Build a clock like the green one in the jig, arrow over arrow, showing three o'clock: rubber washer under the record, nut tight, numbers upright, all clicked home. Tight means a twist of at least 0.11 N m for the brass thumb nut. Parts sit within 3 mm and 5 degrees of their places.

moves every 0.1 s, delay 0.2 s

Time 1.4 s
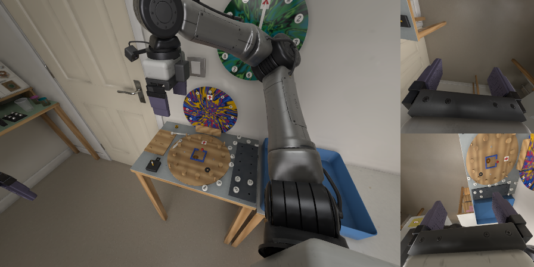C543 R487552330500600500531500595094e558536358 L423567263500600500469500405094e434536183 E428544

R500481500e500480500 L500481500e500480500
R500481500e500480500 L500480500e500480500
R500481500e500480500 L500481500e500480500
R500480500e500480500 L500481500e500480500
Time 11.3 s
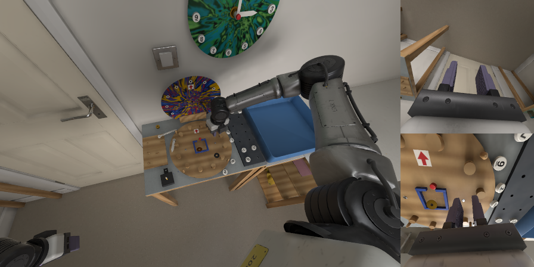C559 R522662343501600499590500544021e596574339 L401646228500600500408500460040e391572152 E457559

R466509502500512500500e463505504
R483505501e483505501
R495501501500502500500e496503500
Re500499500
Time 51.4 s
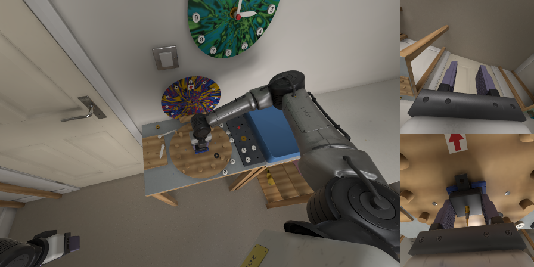C559 R505669330499600501597501524055e578588341 L401647228500600501408500460040e391572152 E457559

R500486500
R500490501
hold
hold
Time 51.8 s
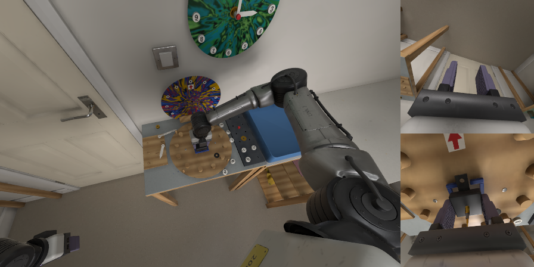C559 R506666330500600500597500523055e579585341 L401646228500600501408500460040e391572152 E457559

hold
R500504500505500497500
R500507500510500495500
R500509499508500495500
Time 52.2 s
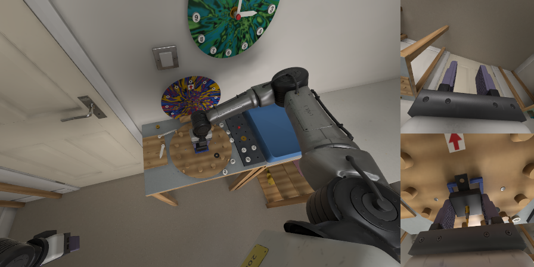C559 R506665330500600501597500523055e579585341 L401646228500600501408500460040e391572152 E457559

R500508499504500497500
R500505499
R499503498
R499502498498500502500
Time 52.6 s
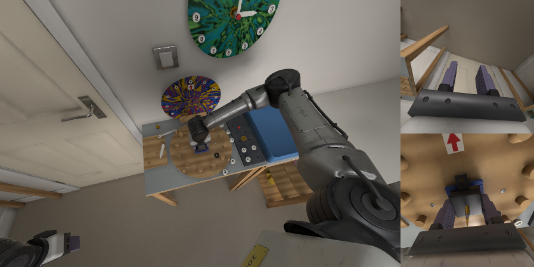C559 R506669330506599510597492523055e575587341 L401646228500600500408500460040e391572152 E457559

R499502499495500503500
R500504499493500504500
R500505499493500504500
R500505499495500503500
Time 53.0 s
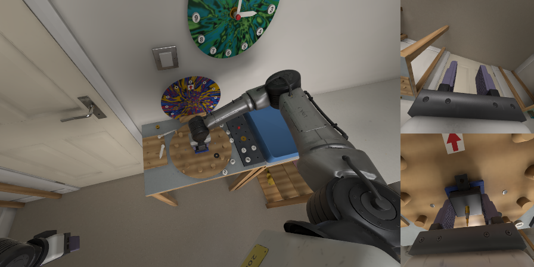C559 R505670330504600506597495523055e575587341 L401647228500600501408500460040e391572152 E457559

R500505499497500502500
hold
hold
R500501499
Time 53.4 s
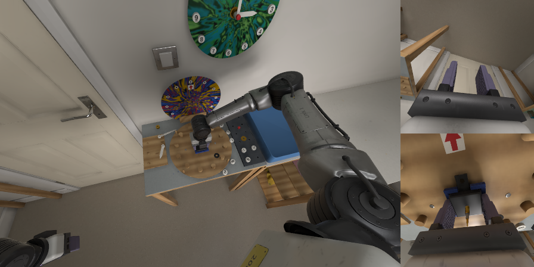C559 R506672330500600500597500524055e578588340 L401646228500600501408500460040e391572152 E457559

hold
R500501499500500500510
R500501499500500500509
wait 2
R499497500
R499475500e506487502
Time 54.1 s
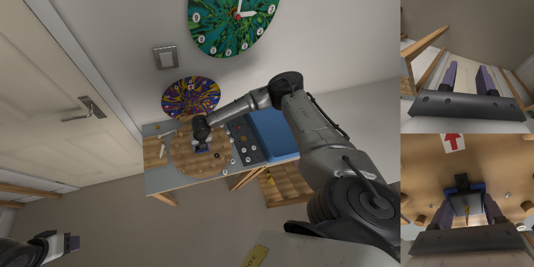C559 R506672330500600500597500524065e578588340 L401646228500600501408500460040e391572152 E457559

R500454500e510476503
R501463502
R500486501
hold
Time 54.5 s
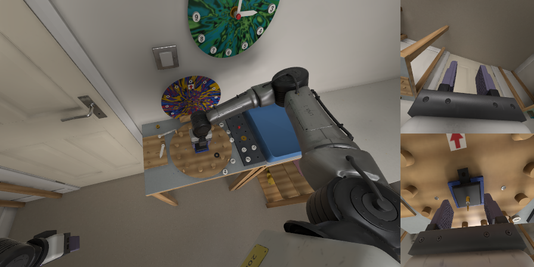C559 R505662329500600500597500524064e580583341 L401646228500600501408500460040e391572152 E457559

hold
R505495498500495500474
R512491493500488500500
R523499486500477500500
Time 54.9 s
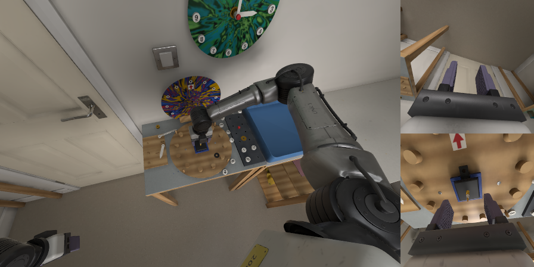C559 R505658330500600500597500524064e581582341 L401647228500600500408500460040e391572152 E457559

R532510480500467500500
R537516477500463499500
R535516478500464499500e522501494
R526519483500473500500e515501496
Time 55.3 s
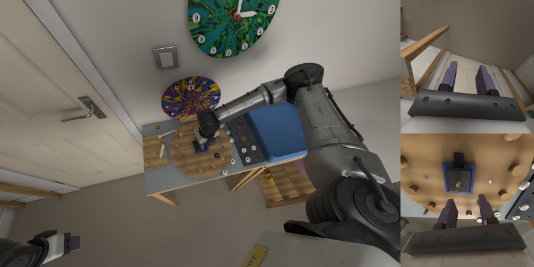C559 R514658324499600500585500553040e589581340 L401647228500600501408500460040e391572152 E457559

R516520490500483500500
R507514496
R501505499499498500500
hold
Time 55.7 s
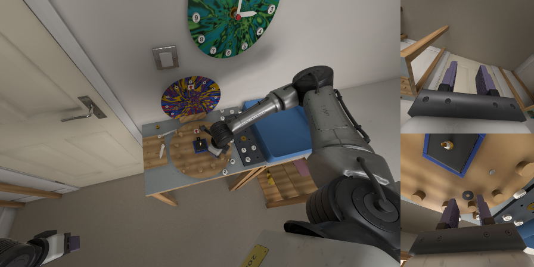C559 R526666317500600501557500582038e595582338 L401647228500600501408500460040e391572152 E457559

hold
R500509500
R500517501
R500518500
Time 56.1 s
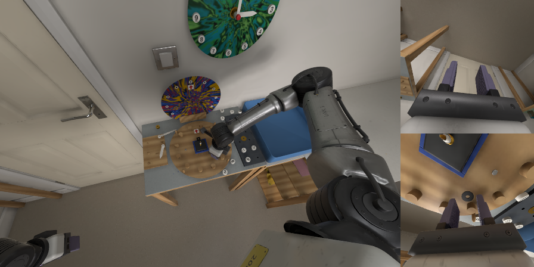C559 R526667317500600500556500583038e595583338 L401647228500600501408500460040e391572152 E457559

R500513500
R501507500
hold
R500502500
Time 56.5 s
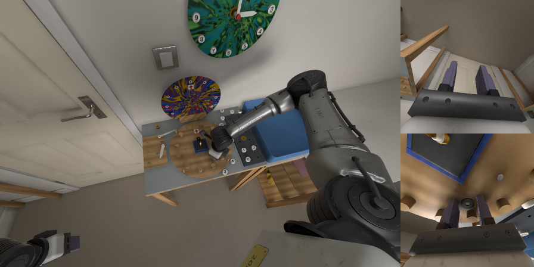C559 R526674317500600500556500583038e593586338 L401647228500600500408500460040e391572152 E457559

hold
R500502500500500500497
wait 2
R500502500500500500497
hold
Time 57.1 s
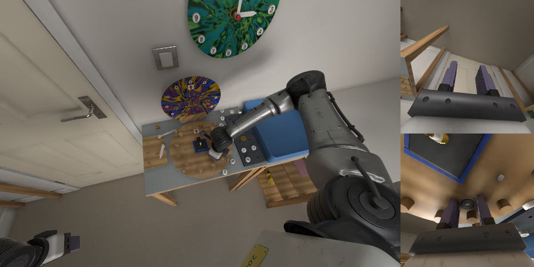C559 R526674317500600500556500583035e593586338 L401647228500600501408500460040e391572152 E457559

R500502500500500500497
hold
R500502500500500500497
hold
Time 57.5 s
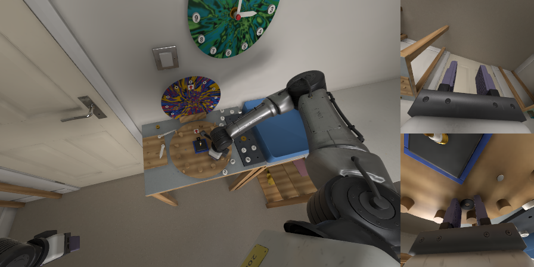C559 R526674317500600500556500583029e593586338 L401647228500600501408500460040e391572152 E457559

R500502500500500500497
hold
hold
hold
hold
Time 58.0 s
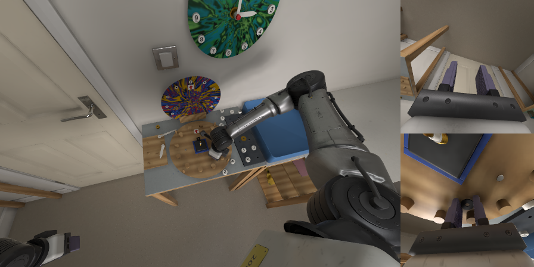C559 R526674317500600500556500583025e593586338 L401647228500600501408500460040e391572152 E457559

R499491500
R496480502
R484473510
R473473518
R464475523e476487508
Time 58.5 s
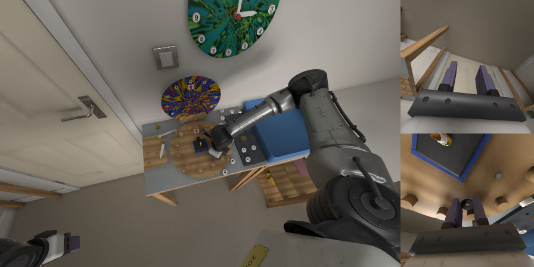C559 R525670317500600500556500583024e594584338 L401647228500600500408500460040e391572152 E457559

R462480524
R468485520
R476489515
R488495508
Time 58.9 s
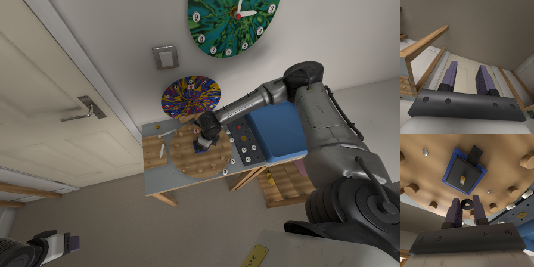C559 R512660326500600500556500583024e585579341 L401646228500600500408500460040e391572152 E457559

hold
R500500500
hold
hold
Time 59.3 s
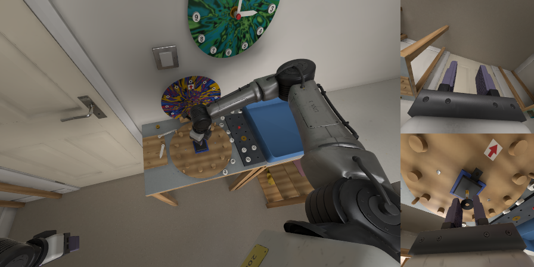C559 R506657330500600500556500583024e580579342 L401646228500600501408500460040e391571152 E457559

hold
R500510500
R500520500500500501500
R500521499
R500516499
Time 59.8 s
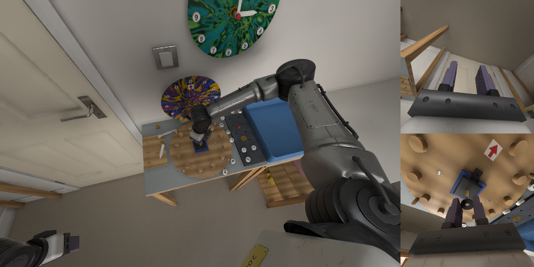C559 R505658330500600500556500583024e580579342 L401646228500600501408500460040e391571152 E457559

R500511500
R500509501
R500511500
R500513500e496503500
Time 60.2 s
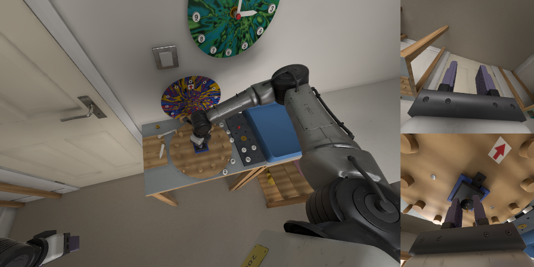C559 R505665330499600500556501583025e578583341 L401646228500600500408500460040e391572152 E457559

R500509500500500500496
R499502500500500501509
R500501500
hold
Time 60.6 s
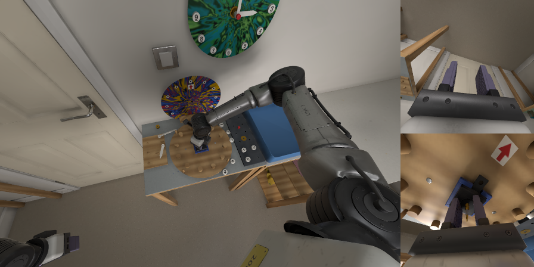C559 R505669330499600500556500583025e577584341 L401646228500600501408500460040e391572152 E457559

hold
hold
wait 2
R500501500500500500510 L500500500500500500490
R500501500500500500508
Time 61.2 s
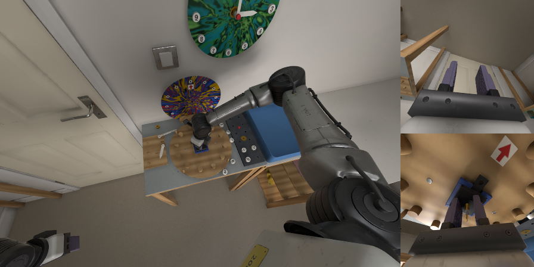C559 R505669330499600500556501583026e577584341 L401646228500600501408500460040e391572152 E457559

hold
hold
hold
hold
